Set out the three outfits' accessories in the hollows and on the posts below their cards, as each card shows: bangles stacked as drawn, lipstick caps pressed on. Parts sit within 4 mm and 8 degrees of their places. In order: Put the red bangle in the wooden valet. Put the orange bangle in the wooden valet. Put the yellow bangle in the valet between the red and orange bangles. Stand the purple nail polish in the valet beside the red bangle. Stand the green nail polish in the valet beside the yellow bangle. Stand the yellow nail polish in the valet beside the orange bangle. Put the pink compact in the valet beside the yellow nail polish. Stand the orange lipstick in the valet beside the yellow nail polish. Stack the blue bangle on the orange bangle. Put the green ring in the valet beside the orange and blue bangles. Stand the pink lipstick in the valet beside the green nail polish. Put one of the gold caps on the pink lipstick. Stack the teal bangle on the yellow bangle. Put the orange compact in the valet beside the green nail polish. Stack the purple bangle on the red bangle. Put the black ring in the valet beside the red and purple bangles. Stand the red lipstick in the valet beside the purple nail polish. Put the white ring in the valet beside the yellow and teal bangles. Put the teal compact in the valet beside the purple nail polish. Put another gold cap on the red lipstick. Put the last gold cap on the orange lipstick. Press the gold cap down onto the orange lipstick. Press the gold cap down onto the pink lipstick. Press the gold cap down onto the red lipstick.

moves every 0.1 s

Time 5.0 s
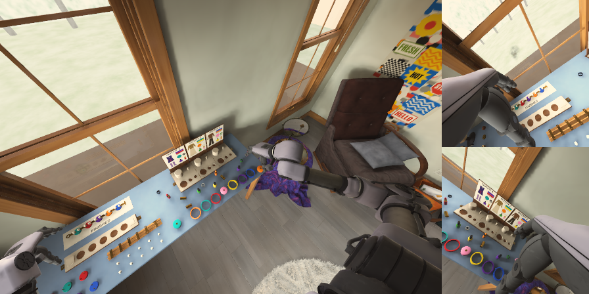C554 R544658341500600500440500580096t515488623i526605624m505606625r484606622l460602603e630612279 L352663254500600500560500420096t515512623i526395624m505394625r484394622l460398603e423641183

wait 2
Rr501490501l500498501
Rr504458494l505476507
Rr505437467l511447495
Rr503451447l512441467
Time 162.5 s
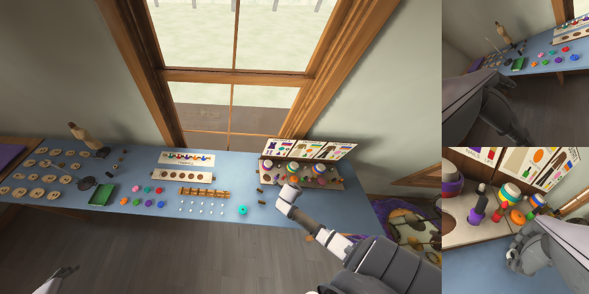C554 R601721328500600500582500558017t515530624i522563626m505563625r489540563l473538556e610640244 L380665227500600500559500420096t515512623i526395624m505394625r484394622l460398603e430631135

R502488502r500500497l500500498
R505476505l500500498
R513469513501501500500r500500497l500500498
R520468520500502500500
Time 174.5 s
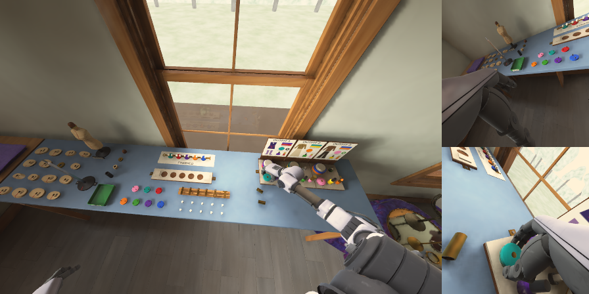C554 R574717351500600501442499581044t515515625i523574625m505574626r488543555l472540551e614635263 L380665227500600500559500420096t515512623i526395624m505394625r484394622l460398603e430632135

hold
hold
R500501500t500510499i500496500m500495499
Rt500503500i500499500m500498500
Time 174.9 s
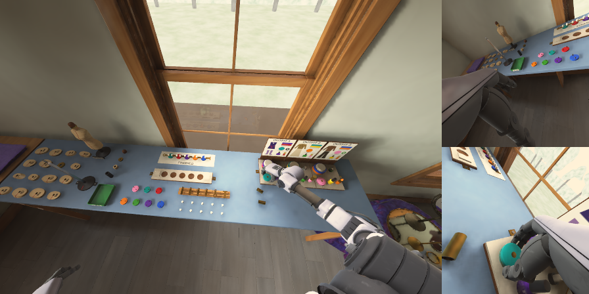C554 R574717352500600501442500581044t516515625i523575626m505574626r488543555l472540551e614635263 L380665227500600500559500420096t515512623i526395624m505394625r484394622l460398603e430632135

R500502500t500499500i500501500m500501500
hold
R500501499t500499500i500501500m500501500
R500498499i500501500m500501500
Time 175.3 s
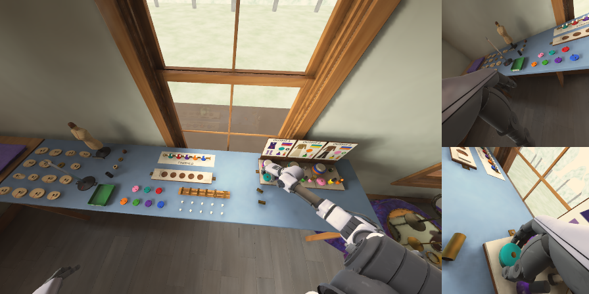C554 R574717352500600501442500581047t516514625i523576626m505576626r488543555l472540551e614635263 L380665227500600500559500420096t515512623i526395624m505394625r484394622l460398603e430632135

R500490499t500497500i500503500m500503500
R500483500t500494500i501507500m500508500r500499503l500499502
R501487500i501507500m500508500r500499505l501498505
R500495500t500498500r500499506l501498506
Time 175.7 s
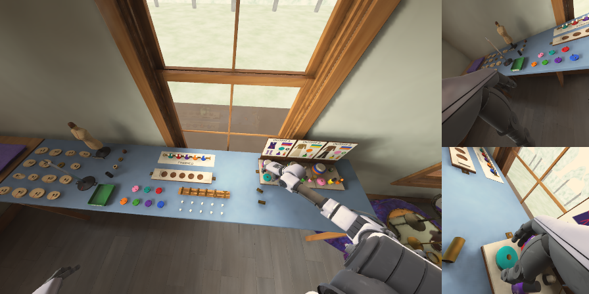C554 R574712352500600501442500581059t516509625i524582626m505583626r488542558l472539553e617632263 L380665227500600500559500420096t515512623i526395624m505394625r484394622l460398603e430631135

Rr500499506l500499505
Rr500499505l500499503
Rr500499504l500499502
hold
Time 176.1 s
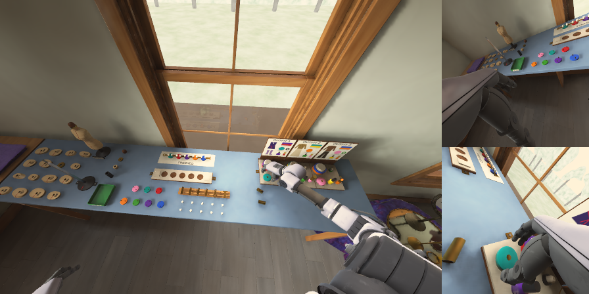C554 R574712351500600501442500581060t516509625i524584626m505585626r489540566l473537559e617632263 L380665227500600500559500420096t515512623i526395624m505394625r484394622l460398603e430631135

Rl500500501
R500499501
hold
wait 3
Rt499498500i500503500m500495498
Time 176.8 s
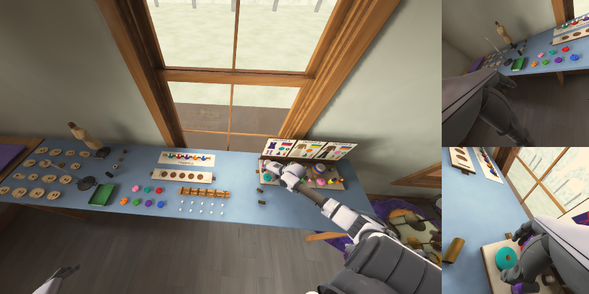C554 R574712352500600501442500581060t516509625i524584626m505585626r489540566l473537560e617632263 L380665227500600500559500420096t515512623i526395624m505394625r484394622l460398603e430631135

Rt499492500i501510501m500481489
Rt500484499i502516500m500463468
Rt500482499i501516499m500467461
Rt500487498i501510498m500483464
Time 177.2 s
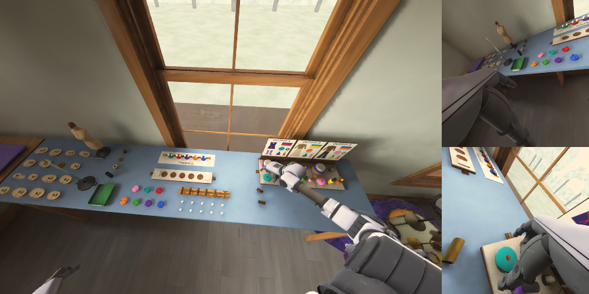C554 R574712352500600501442499581066t515493624i525601626m505548595r489540566l473537560e617632263 L380665227500600500559500420096t515512623i526395624m505394625r484394622l460398603e430631135

hold
Rm500499492
Rm500500497
R500500499500501500500t500501500i499494501m500500499
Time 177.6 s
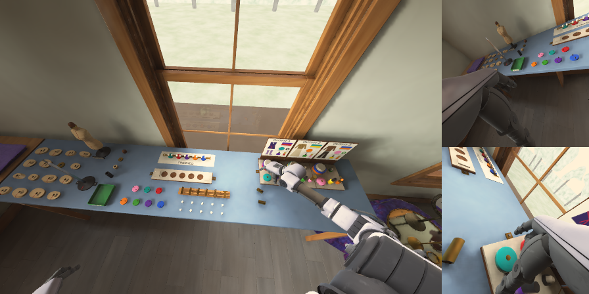C554 R574712352500600501442500581071t515488623i526605624m505544575r489540566l473537560e617632263 L380665227500600500559500420096t515512623i526395624m505394625r484394622l460398603e430631135

R499497498500504498500t500505501i499491501
R497495496500508496500t500508502i499489501
R493494493501513494500t500510501i499490500
R492495491501516492500t500511500i499490500
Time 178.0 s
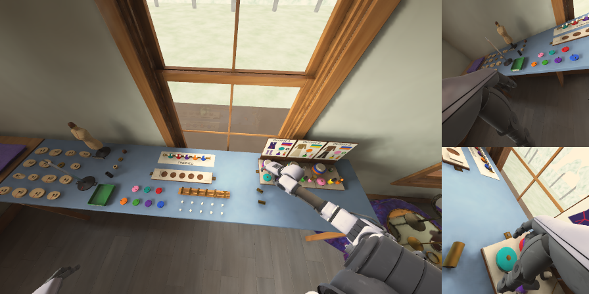C554 R573710350505600501451502587057t515496625i525592626m505544574r489540566l473537560e616634260 L380665227500600500559500420096t515512623i526395624m505394625r484394622l460398603e430631135

R491497490501518492500t500511500i499490500
R492498492502518491500t500510500i499490500
R492498492502518491500t500510500i499490500
R492499491501519491500t500511500i499489500
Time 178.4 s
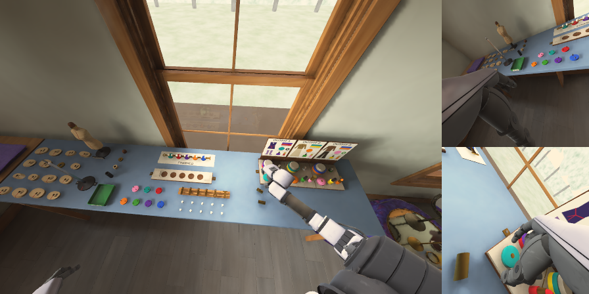C554 R571709346517599500475504597037t515509624i523579626m505544574r489540566l473537560e606642253 L380665227500600500559500420096t515512623i526395624m505394625r484394622l460398603e430632135

R492499492501519491500t500510500i499493500
R492500493501518491500t500509500i499495500
R492500493501518491500t500508500i500497500
R493501492501518491500t500501500i499494499m500500499
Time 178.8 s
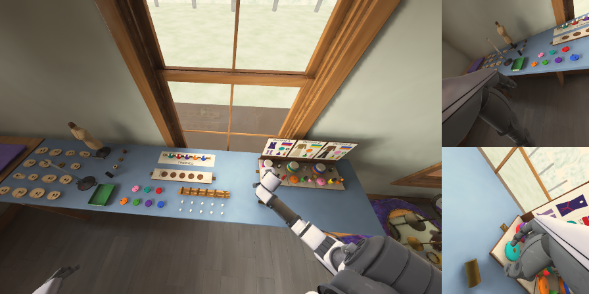C554 R568709343528596495503504600021t515521625i523570626m505544574r489540566l473537560e592649249 L380665227500600500559500420096t515512623i526395624m505394625r484394622l460398603e430632135

R493500492501518491500t500499500i500499500m500499500
R493501492501518491500t500502500
R493501493501518491500t501505499i500497499
R493501493501519491500t501510498i499491498m500500497r500500498l500500498
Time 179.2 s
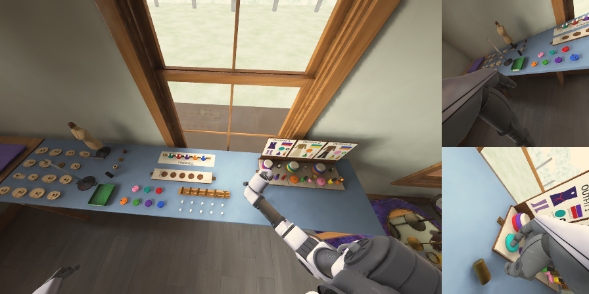C554 R566709340537592489526501597019t515522625i522569626m505543574r489540566l473537560e577653249 L380665227500600500559500420096t515512623i526395624m505394625r484394622l460398603e430632135

R493501493501518491500t500501500i500501500m500501500r500499500l500501500
R493501493501518491500l500500501
R493501492501518491500r500500501l500500501
R492502492501518491500
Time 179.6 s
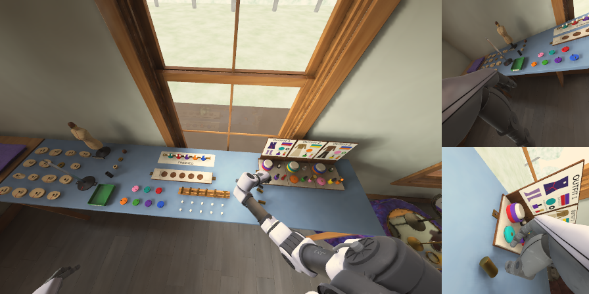C554 R563709336544587479553494585016t515525624i522568625m505544574r489539566l473538560e565654253 L380665227500600500559500420096t515512623i526395624m505394625r484394622l460398603e430632135

R493503492500518491500
R493504492500518492500
R494505493501516493500
R495506495501512495500
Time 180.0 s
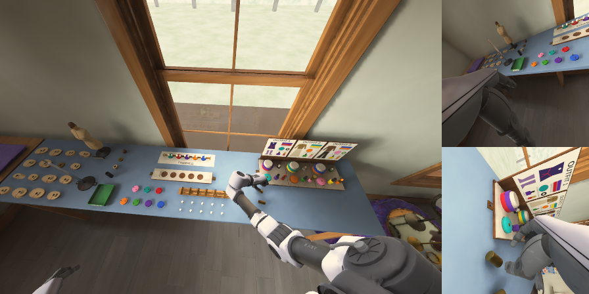C554 R560711332547582468571486569017t515524624i522569625m505544574r489540566l473538560e555652260 L380665227500600500559500420096t515512623i526395624m505394625r484394622l460398603e430632135

R498505497500506497500
hold
hold
hold
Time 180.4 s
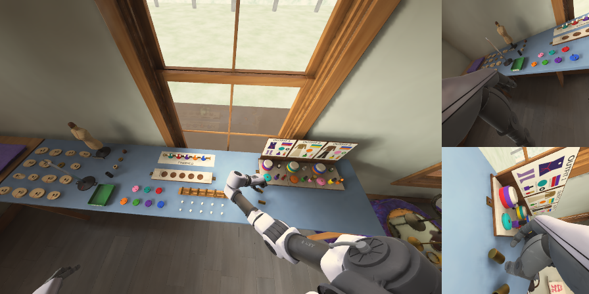C554 R559712331548581466574483565017t515524624i522569625m505544574r489540566l473538560e552651262 L380665227500600500559500420096t515512623i526395624m505394625r484394622l460398603e430631135

R500514500
R499527499t500502500i500499500
R499525499t500505500i500496500
R499513500t500505500
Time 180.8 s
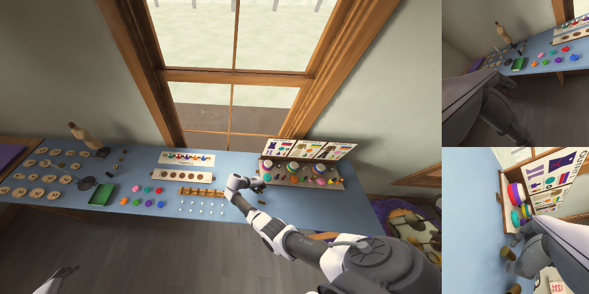C554 R559719331548581465574484565014t515526624i522567625m505544574r489540566l473538560e550650265 L380665227500600500559500420096t515512623i526395624m505394625r484394622l460398603e430631135

R500505500t500505500i500496500
Rt500504500i500496500
Rt500504500i499496500
Rt500504500i499496500
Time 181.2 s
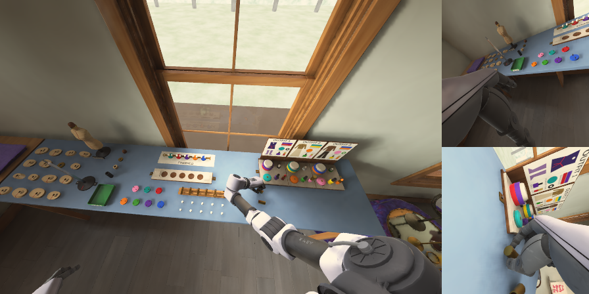C554 R559721331548581465574484565007t515531625i522563626m505544574r489540566l473538560e549650265 L380665227500600500559500420096t515512623i526395624m505394625r484394622l460398603e430631135

Rt501503499i500497499
Rt501508497i499492497m500500497r500500498l500500498
Ri499493497r500500497
Rt501505498i500495498m500500497r500500497l500500497
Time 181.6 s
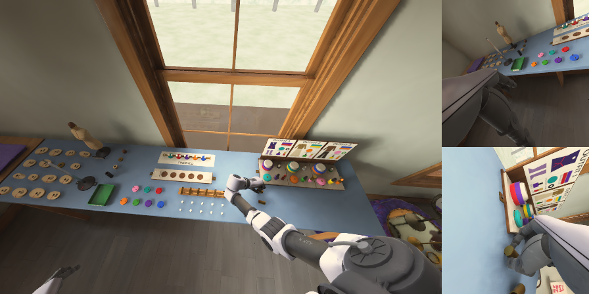C554 R559721331548581465574484565006t514532624i522562625m505544573r489540565l473538558e549650265 L380665227500600500559500420096t515512623i526395624m505394625r484394622l460398603e430631135

Rt502505499m500500497r500500497
Rm500500497r500500497l500500498
R502499500m500500497r500500497l500500498
R511493500497497499500
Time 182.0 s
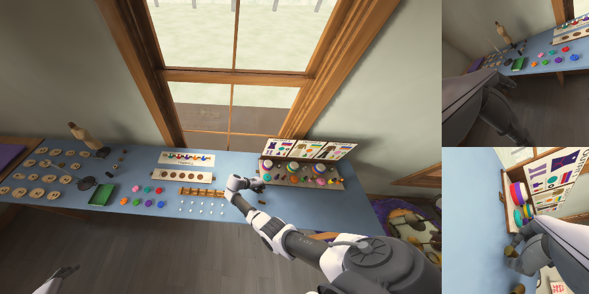C554 R559721331548581466574484565006t515532624i522562625m505544568r489540560l473538555e550650265 L380665227500600500559500420096t515512623i526395624m505394625r484394622l460398603e430631135

R523486500494494497500t501505499m500500497r500501498l500501498
R534483500491490495500
R538483499489487494500
R538483499487486493500t501507498i500494498m500500499r500501499l500501499
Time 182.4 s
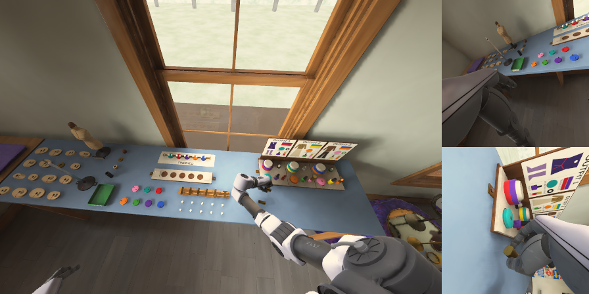C554 R572714331557573463564488576006t515532624i522562625m505544566r488541559l473539553e560652260 L380665227500600500559500420096t515512623i526395624m505394625r484394622l460398603e430631135

R536483498487486492500t501508498i499492498m500501498r500501498l500501498
R533483499487486492500t501510497i499491497
R531483498487486492500t501511497i499490497r500501498
R530482499487486492500t502512496i499488496m500500499l500501499
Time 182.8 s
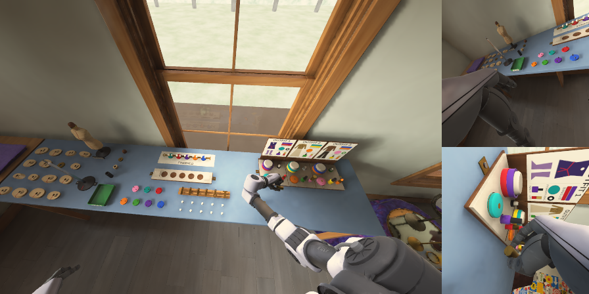C554 R587706330572559464546497589006t514533624i522562625m505545564r488542556l472540552e573653256 L380665227500600500559500420096t515512623i526395624m505394625r484394622l460398603e430631135

R527482499488487492500t503512496
R525482500487487491500t503510497i499490497
R523482500487487490500t503511497i499488496
R522482500487487490500t503510497i499489496
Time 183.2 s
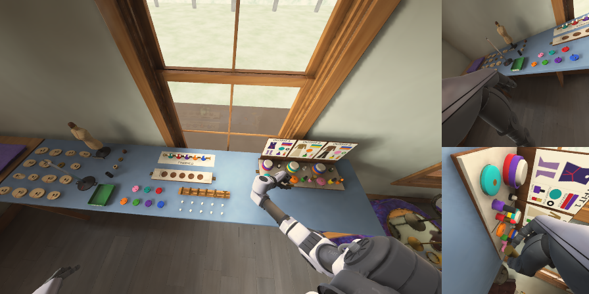C554 R598698330585543470529510595005t514533624i522562625m505545563r488543556l472541551e584651252 L380665227500600500559500420096t515512623i526395624m505394625r484394622l460398603e430631135

R520482500488487491500t502505499i499494498
R518483500487487491500t502504499i500495498r500500501
R516483501487487490500i500495499m500500501l500499501
R515483502487487490500
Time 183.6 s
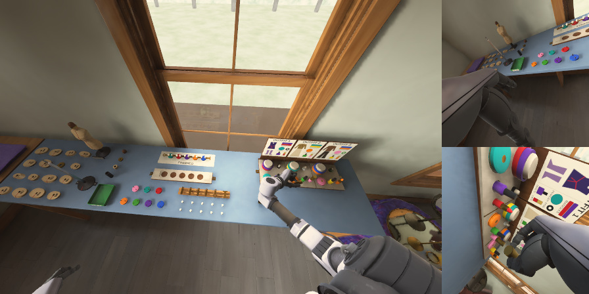C554 R606690331595526481513525596006t515532624i522562625m505545563r488543556l472540551e593649249 L380665227500600500559500420096t515512623i526395624m505394625r484394622l460398603e430631135

R513483502488488490500m500500502r500499501l500499501
R512484502488488490500l500500501
R511484503487488489500
R510485503488488489500
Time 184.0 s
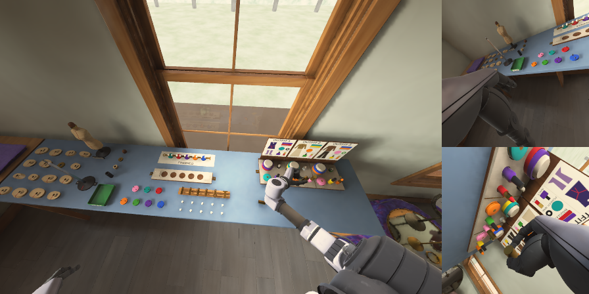C554 R611683332599510495501541591006t515532624i522562625m505545565r488542557l472540552e601646247 L380665227500600500559500420096t515512623i526395624m505394625r484394622l460398603e430631135

R508486503488488489500
R507486503487488489500
R506487504488488489500
R505487505488488488500
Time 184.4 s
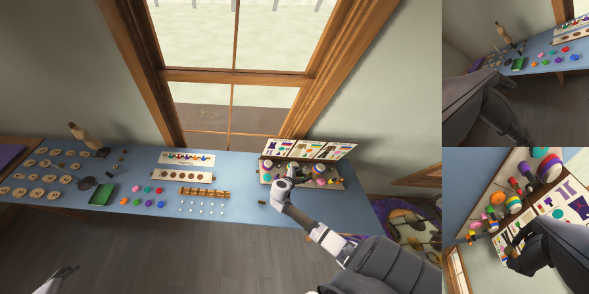C554 R614676335599494512493557582006t515532624i522562625m505545565r488542557l472540553e608642245 L380665227500600500559500420096t515512623i526395624m505394625r484394622l460398603e430631135

R504489504488489488500
R503489505488489489500
R503490505488488488500
R502491505488488488500
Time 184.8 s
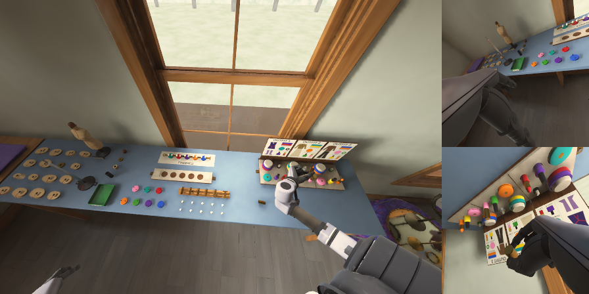C554 R615671337593481531492571570006t515532624i522562625m505545565r488542557l472540553e613638245 L380665227500600500559500420096t515512623i526395624m505394625r484394622l460398603e430631135

R500492505488489488500
R500492506489489488500
R500492506489489487500
R499493506489489487500
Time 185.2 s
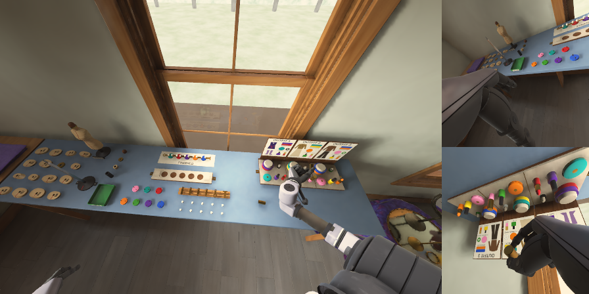C554 R615668340584473547494582557006t515532624i522562625m505545565r488542557l472540553e618635244 L380665227500600500559500420096t515512623i526395624m505394625r484394622l460398603e430631135

R498495506489489487500
R498496506489489487500
R498496506489489487500
R497497506489489487500
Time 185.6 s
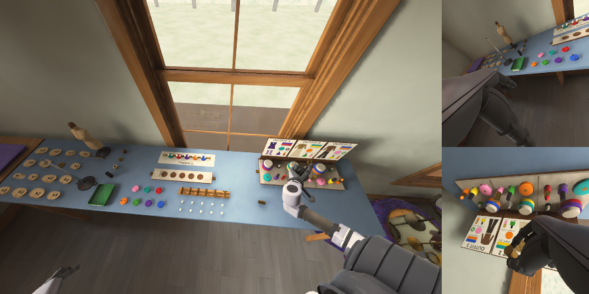C554 R614665344567467566504591542006t515532624i522562625m505545565r488542557l472540553e622632244 L380665227500600500559500420096t515512623i526395624m505394625r484394622l460398603e430631135

R496498506489489487500
R496499506490489487500
R496500506490489487500
R496501506490489486500
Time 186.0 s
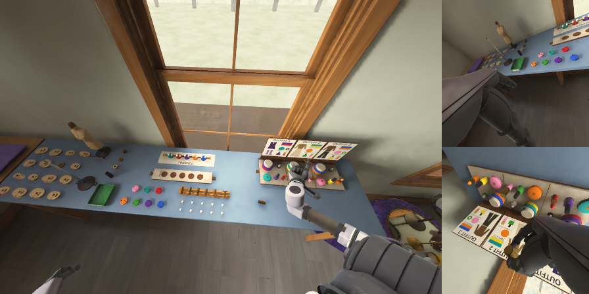C554 R611665347549467580516594529006t515532624i522562625m505545565r488542557l472540553e625629244 L380665227500600500559500420096t515512623i526395624m505394625r484394622l460398603e430631135

R496502505490489486500
R497501503494493491500
Rt500504499r500500501
hold
